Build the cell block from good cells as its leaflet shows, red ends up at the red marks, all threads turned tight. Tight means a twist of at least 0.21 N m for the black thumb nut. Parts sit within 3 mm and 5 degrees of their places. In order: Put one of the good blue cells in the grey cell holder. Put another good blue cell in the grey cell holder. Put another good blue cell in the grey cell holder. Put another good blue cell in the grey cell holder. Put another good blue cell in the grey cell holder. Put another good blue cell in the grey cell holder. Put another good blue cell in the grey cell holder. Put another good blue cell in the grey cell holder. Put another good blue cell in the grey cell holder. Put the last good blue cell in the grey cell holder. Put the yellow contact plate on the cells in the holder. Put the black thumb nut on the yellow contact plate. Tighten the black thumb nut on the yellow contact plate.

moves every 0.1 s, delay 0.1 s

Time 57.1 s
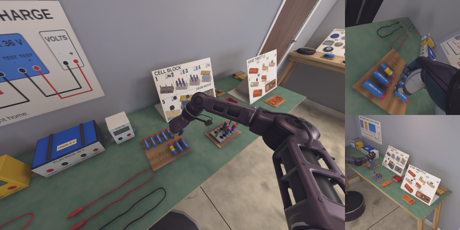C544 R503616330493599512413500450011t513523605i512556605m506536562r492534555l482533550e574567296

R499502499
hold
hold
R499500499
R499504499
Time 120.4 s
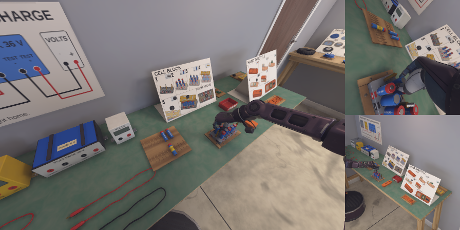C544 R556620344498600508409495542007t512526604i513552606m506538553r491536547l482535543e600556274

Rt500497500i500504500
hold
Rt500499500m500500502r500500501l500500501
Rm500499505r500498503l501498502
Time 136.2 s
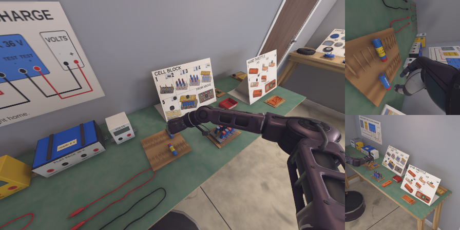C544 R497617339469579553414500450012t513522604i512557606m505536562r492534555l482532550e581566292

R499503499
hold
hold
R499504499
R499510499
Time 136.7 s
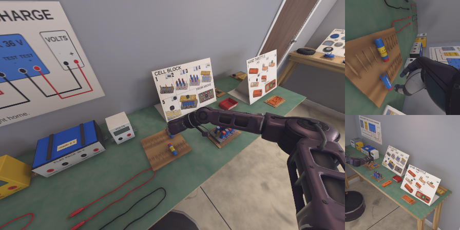C544 R497618339469579553414500450012t513522604i512557606m505536562r492534555l482532550e581565292

R499518499
R499523500500499500500
R499521499
R499516499
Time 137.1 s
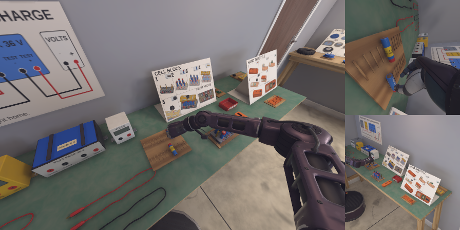C544 R497626339469579553414500449012t513522604i512557606m505536562r492534555l482532550e580572292

R499510499
R499507499
R499504500
hold
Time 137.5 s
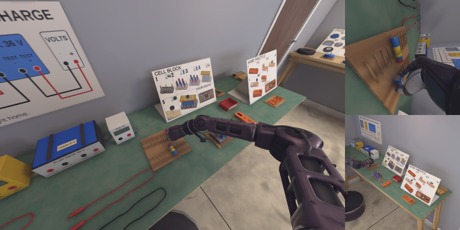C544 R497630339469579553414500449012t513522604i512557606m505536562r492534555l482532550e580574291

R499501499
hold
R499500499t500505500i501493500
hold
Ri501493499
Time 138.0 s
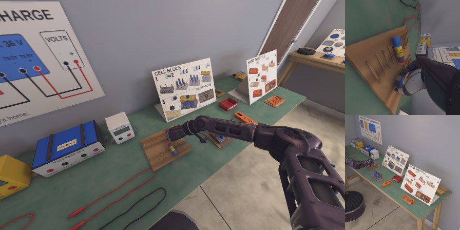C544 R497630339469579553414500449008t513524604i513554606m505536562r492534555l482532550e579574291

Rt500501500
Rt500502499i500494498m500500499r500500499l501500499
Rt500503499i500495499m500500498
R499497500r500500498l500501498
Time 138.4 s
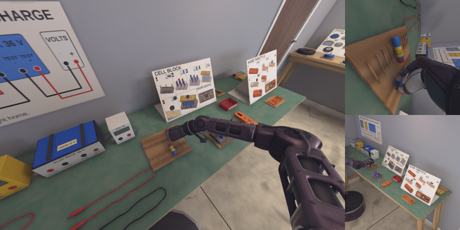C544 R497630339469579553414500449007t513524605i513552606m505536562r492534555l482532550e580574292

R498493501
R497489503e500490502
R496486504501500500500
R495485506
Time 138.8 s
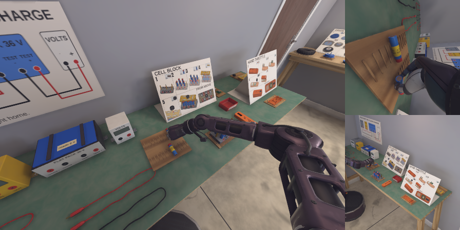C544 R497627340469579553414500449007t513524605i513552606m505536560r492534553l482533548e579571292

R493485508501500501500
R492487510
R492489510
R493491509
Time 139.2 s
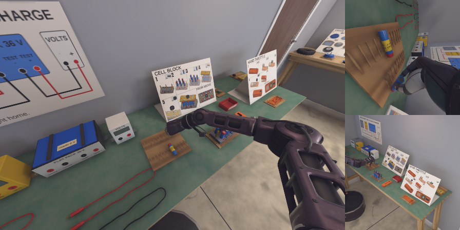C544 R495623343468578554414500449007t513524604i513552606m505536560r492534553l482533548e577570294

hold
hold
hold
Rt501506499i501495499m500500499
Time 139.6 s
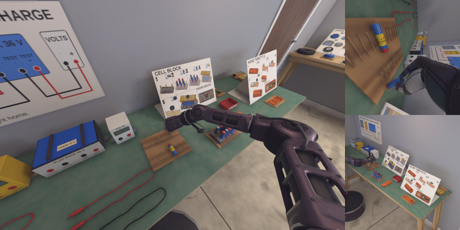C544 R493620345468578554414500449007t513524604i513552606m505536560r492534553l482533548e576569295

R499498499t501510497i502490497m500500498r500501498l501500499
R501493500t501511497m500500497r500500498l501501498
R504485500t501511497i502488496r500500498
R511473501499503499500m500500497r500500498l500500498e511479496
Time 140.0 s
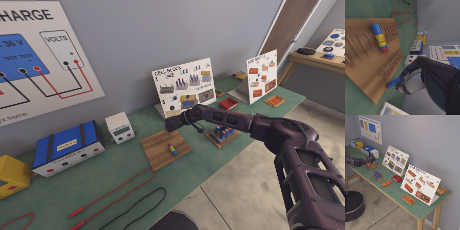C544 R494619346468578554414500449006t513525604i514551606m505536558r492534552l482534546e576568294

R520464501497506498500r500500498l500500498e515470494
R535462503492512497500e521466490
R547466506488518496500m500500498r500500498l500500498e522466485
R555471508485523496500
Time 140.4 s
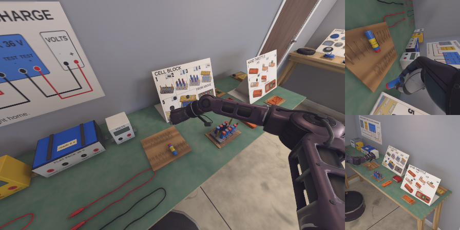C544 R505606347477582552408499460006t513525604i514551606m505537556r492534549l482534544e584556291

R557473508485524496500
R559477508484524497500m500501498r499501499l500501499
R559482508484524498500e515483484
R561488509484524500500e513489486
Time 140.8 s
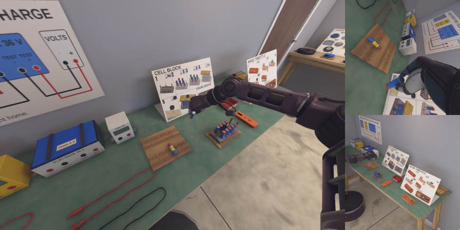C544 R529596350495593537400498492006t513525604i514551606m506537553r492535548l482535543e592547283

R563491510484524502500e511494488
R564495510484524503500r500501499e508500492
R564497510484523504500e504503496
R559499508486521505500e501504500
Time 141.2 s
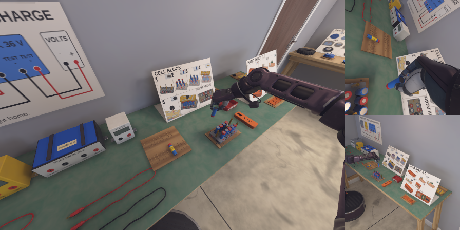C544 R555593354501599516403497526006t513525604i514551606m506538553r491535547l482535543e595547280

R552500507488519505500
R536504505492514503500
R521510503496508501500
R508511501498503500500
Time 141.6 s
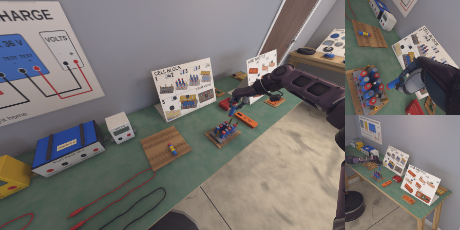C544 R574594356496600501413496548006t513525604i514551606m506538553r491536547l482535543e594549281

R502508500
R499504500
R499502500
hold
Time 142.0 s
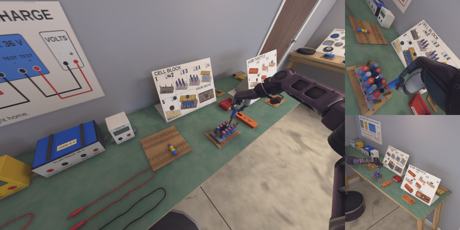C544 R575597356496600500413497549006t513525604i514551606m506538553r491536547l482535543e594550281

hold
R498499499
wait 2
R498504500501501501500
R498511501502501501500
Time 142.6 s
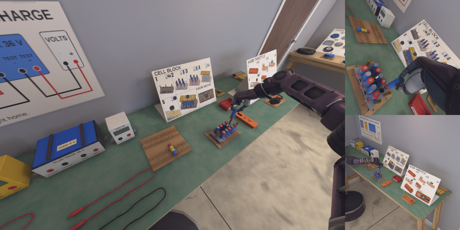C544 R575598356496600500413497549006t513525604i514551606m506538553r491536547l482535543e594551281

R498522500502500501500
R498529500
R498528499
R498522499
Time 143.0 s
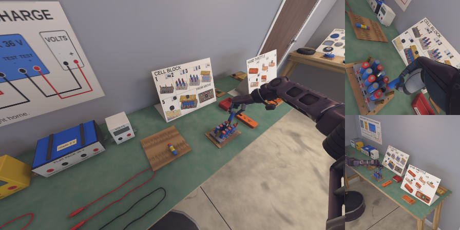C544 R575607357495600502413495550006t513525604i514551606m506538553r491536547l482535543e594557282

R499514499
R499508499t502511497i501489496r500501500
R499504499e499499502
R499502499
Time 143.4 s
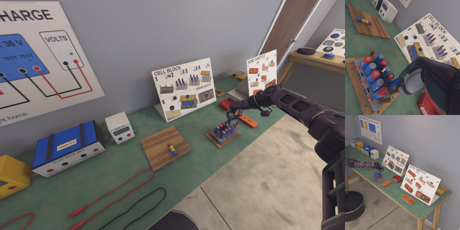C544 R575613357495600502413495550006t513525604i513551606m506538553r492536547l482535543e594559282

hold
hold
hold
R499500500
R499501500
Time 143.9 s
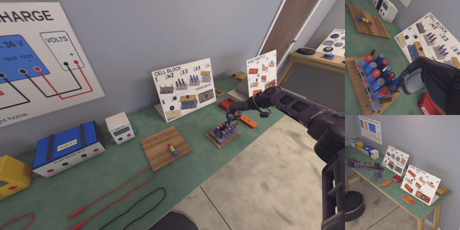C544 R575614357495600502413495550006t514525604i513551606m506538553r492536547l482535543e594559282

R499502500
R499502499
R499502499
R499502499
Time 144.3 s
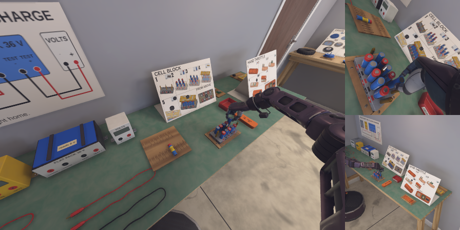C544 R575615357495600502413495550006t514525604i513551606m506538553r492536547l482535543e593560282

R499502499
R499504499
R499505499
R499505500
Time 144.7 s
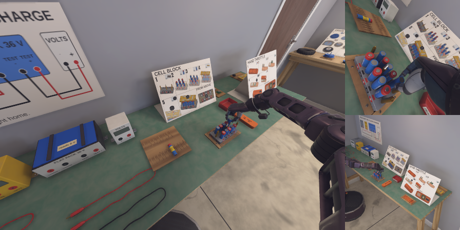C544 R575617357495600502413495550006t514525604i513551606m506538553r492536547l482535543e593561282

R499505500
R499505499
R498505499
Rt500511497i502490497
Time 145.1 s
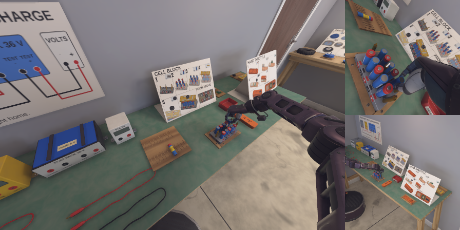C544 R575619357495600502413495550006t514525604i513551606m506538553r492536547l482535543e593562283

hold
R499499499
hold
hold
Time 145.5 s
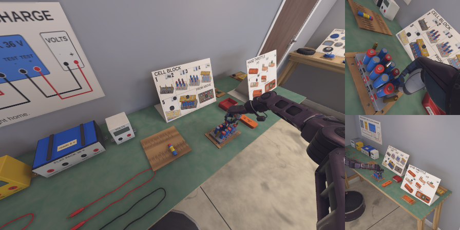C544 R575620357495600502413495550006t513525604i514551606m506538553r492536547l482535543e593563283

Rt500505499i500495499
Rt500499500i500501500
Rt500497500i500502500
Rt500496500i500504500
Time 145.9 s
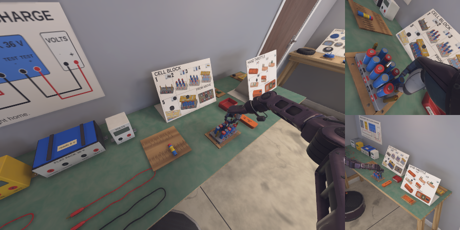C544 R575620357495600502413495550009t513523605i513553606m506538553r492536547l482535543e593563283

hold
Rt500499500i500504500m500500501r500500501l500500501
Rt500501500i500502499m500499505r500498503l500499503
Rr500497504l501497503
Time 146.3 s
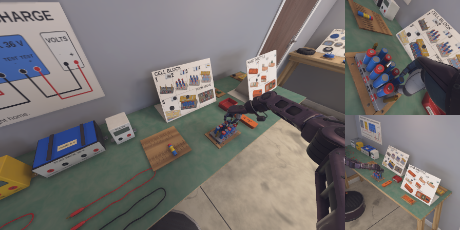C544 R575620357495600502413495550013t513521604i513557606m506537554r492536548l482535544e593563283

R499495499i499500500m500500505r500499504l500499503
R499489499i499499500m500500505r500500502
R499476499m500500502r500500502l500500502
R499464498500501500500m500500502
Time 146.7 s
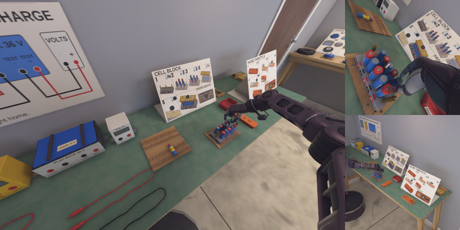C544 R575617357495600502413495550012t513522604i513557606m506537560r492534552l481533547e593562283

R505456487501505503500m500500502r500500502e518475481
R512456471502511508500l500500501
R523465456502517512500r500500502l500500501
R532477449501520514500l501500501
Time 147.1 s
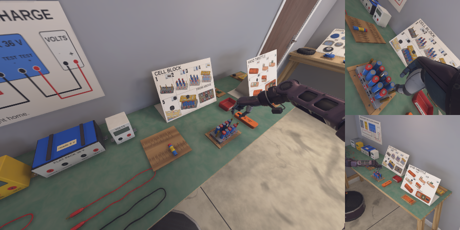C544 R580599348487599505422486561011t513522604i512556605m506536562r492534554l482533548e605552267

R535492448499522512500l501500501
R533503447497524510500r500500501l500500501
R526507449495524508500l500500501
R519505452495522506500
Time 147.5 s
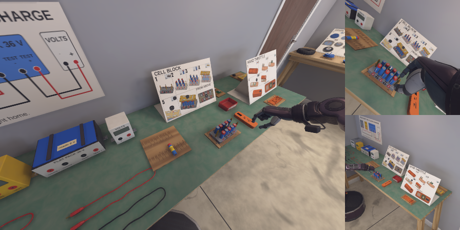C544 R592598327475596509448479583011t513522604i512556605m506536562r492534555l482533550e615555240

R510501461496517504500
R504499472497512503500
R502498483497508502500
R501498490498505501500
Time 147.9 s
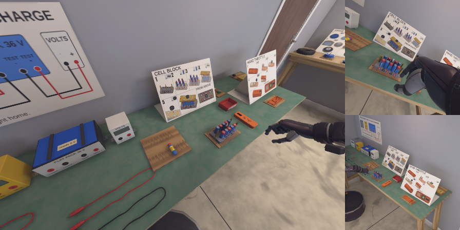C544 R596598316473596510465480591011t513522604i512556605m506536562r492534555l482533550e616557226

R500499495
R499500497500501500500
R499500498500501500500
hold
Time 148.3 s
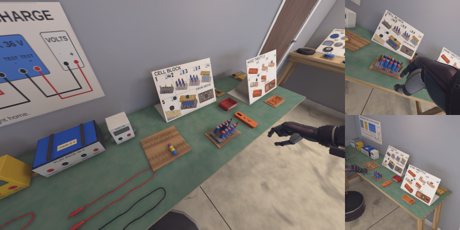C544 R596598313472596510469481593011t513522604i512556605m506536562r492534556l482533550e616558222

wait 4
R499500501
hold
hold
hold
Rt500499500i500502500m499500501
Rt499491502i500511502m499501512
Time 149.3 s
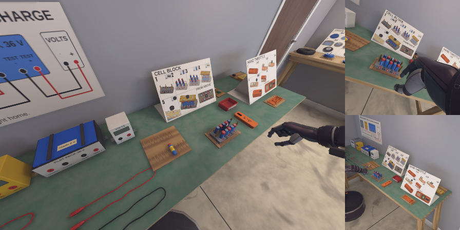C544 R596598314472596510469481593012t513522604i513557605m505536562r492534556l482533550e616558222

Rt499480502i502520502m498512530
Rt500472499i505526499m498538539
Rt501477497i505521497m500547529
Ri505513497m502536512
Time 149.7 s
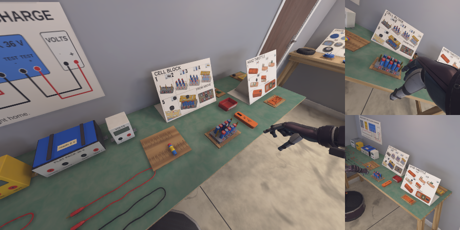C544 R596598314472596510469481593068t513496605i517584606m503568604r492534556l482533550e616558222

Rt500494498m502521501
hold
hold
Rm500502500
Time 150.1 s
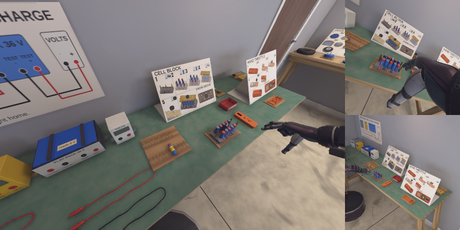C544 R596598314472596510469481593080t513490603i519589604m505590605r492534556l482533550e616558222

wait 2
B500498501
B501496502
B501493503
B502490504
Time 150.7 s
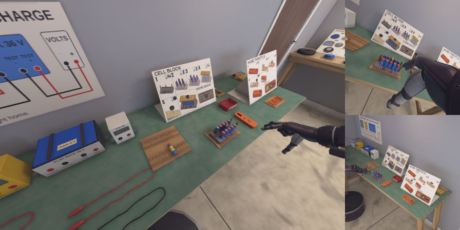C544 R596598314472596510469481593080t513490603i519589604m505590605r492534556l482533550e616558222

B502487505
B502485507
B503483508
B503480509
